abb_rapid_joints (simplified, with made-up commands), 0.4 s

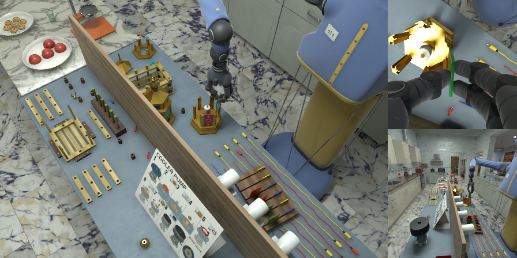R joints 109 47 -117 130 -69 4 46, 572 -216 1044, -3 6 -100, -56 82 7, 0, tips 0 -12 176, 15 10 178, -15 9 178. Torso joints 815. Base. Camera 1185 537 2202, -30 -47 -83, -85 53 0
MoveAbsJ [108.6,47.0,-116.8,129.8,-69.1,3.5,46.0], v10, fine, tool0;
g_MoveTo 0.0;
Set_thumb [0.0,-11.9,176.2];
Set_index [15.2,9.9,177.6];
Set_middle [-15.2,9.3,178.2];
Set_torso [815.0];
Set_base [0.0,0.0,0.0];

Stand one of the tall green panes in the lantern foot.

MoveAbsJ [107.7,47.0,-117.0,129.6,-68.8,2.7,45.7], v30, fine, tool0;
Set_thumb [0.0,-0.4,171.4];
Set_index [15.2,3.0,174.6];
Set_middle [-15.2,0.2,174.5];
